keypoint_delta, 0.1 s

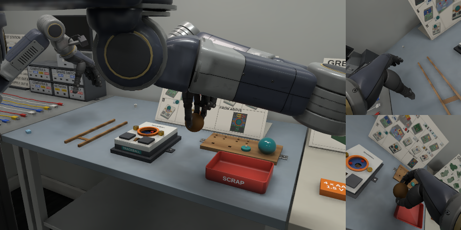R 60 251 715, 0 100 0, 47 0 88, 46, tips 15 15 124, 24 76 125, 7 76 126, -10 42 56, -22 41 51. L -307 229 999, 0 100 0, -48 0 -88, 96, tips 15 12 123, 21 -106 124, 4 -106 125, -13 -107 122, -28 -104 102. Base. Camera 382, 0 32 95, 100 0 0

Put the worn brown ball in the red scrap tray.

R542501466507500513493500487t501512498i499494499m500495498r500500500l501499501 L500500499499499501499499501 B500500500
